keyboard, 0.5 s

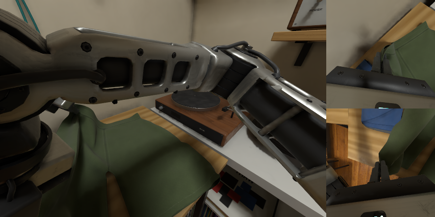R -194 198 48, -42 89 -15, 38 32 87, 4. L -343 230 407, -8 81 58, 94 25 -22, 4. Base. Head -14 29. Camera 1145, 0 48 88, 100 0 0

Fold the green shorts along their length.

R> a7 s8 q2 x3 L> a20 s14 q2 B 0 0 -1.5
